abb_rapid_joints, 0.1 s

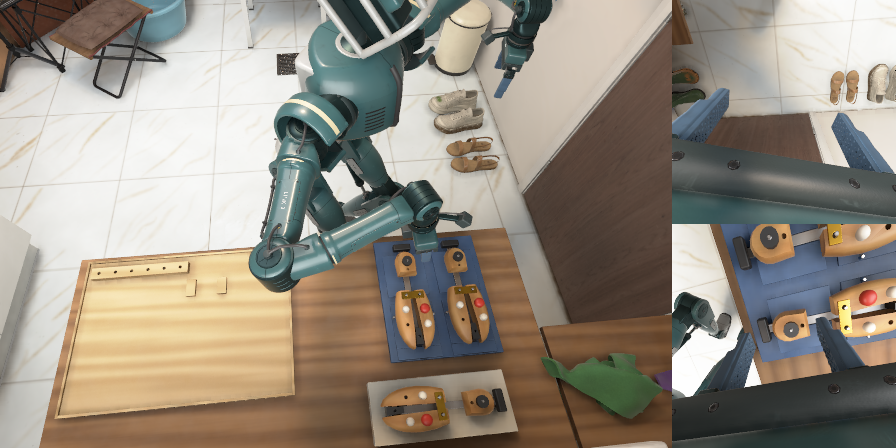R joints 90 68 -77 128 -87 88 21, 382 -233 928, 17 14 -98, 63 -77 -1, 66. L joints 105 79 -81 127 -72 107 -106, 317 322 981, -1 0 -100, -39 92 0, 110. Torso joints 297. Base. Camera 419 -674 1756, -25 39 -89, 83 56 2
T_ROB_R: MoveAbsJ [89.5,68.1,-76.9,127.8,-86.5,88.1,20.9], vmax, fine, tool0;
T_ROB_R: g_MoveTo 65.8;
T_ROB_L: MoveAbsJ [104.8,79.4,-80.7,127.1,-72.4,107.3,-106.4], vmax, fine, tool0;
T_ROB_L: g_MoveTo 110.0;
Set_torso [296.9];
Set_base [0.0,0.0,0.0];

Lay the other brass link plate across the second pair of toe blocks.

Stop;
